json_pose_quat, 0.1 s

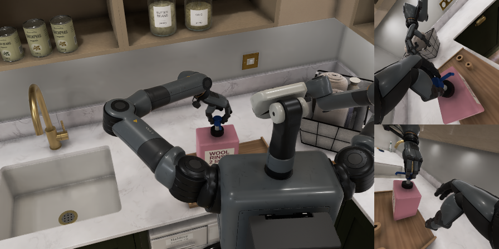R 620 -117 1154, -5 45 -89, 61 72 33, 71, tips 17 3 124, 27 90 125, 6 90 124, -13 40 67. L 573 89 1153, 4 -1 -100, -16 99 -1, 26, tips 17 -23 123, 25 -63 123, 6 -68 123, -14 -43 56. Camera -619 228 2108, 78 -1 -63, -4 -100 -3
{"right": {"position": [0.620, -0.117, 1.154], "rotation": [0.100, -0.311, -0.922, -0.211], "gripper": 0.071, "thumb": [0.017, 0.003, 0.124], "index": [0.027, 0.090, 0.125], "middle": [0.006, 0.090, 0.124], "ring": [-0.013, 0.040, 0.067]}, "left": {"position": [0.573, 0.089, 1.153], "rotation": [0.020, -0.082, 0.996, -0.006], "gripper": 0.026, "thumb": [0.017, -0.023, 0.123], "index": [0.025, -0.063, 0.123], "middle": [0.006, -0.068, 0.123], "ring": [-0.014, -0.043, 0.056]}}

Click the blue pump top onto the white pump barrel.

{"right": {"position": [0.623, -0.118, 1.152], "rotation": [0.101, -0.311, -0.921, -0.210], "thumb": [0.017, 0.003, 0.123]}, "left": {"position": [0.574, 0.090, 1.151], "rotation": [0.012, -0.082, 0.997, -0.004], "gripper": 0.011, "thumb": [0.022, -0.063, 0.107], "index": [0.024, -0.048, 0.118], "middle": [0.006, -0.049, 0.116], "ring": [-0.013, -0.043, 0.056]}}
